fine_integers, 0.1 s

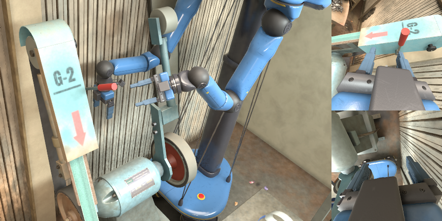R 567 -216 895, 0 0 -100, 0 -100 0, 94. L 667 107 1227, 83 -46 -32, -12 -70 70, 54. Camera 1336 835 1952, -59 -52 -61, -73 66 15
56718,-21579,89514,31415,0,-8,9400,66734,10708,122735,20595,3470,11782,5400

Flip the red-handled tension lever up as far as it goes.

56744,-21567,89499,31415,1,-5,9400,67673,9388,124706,18848,3699,12880,5400
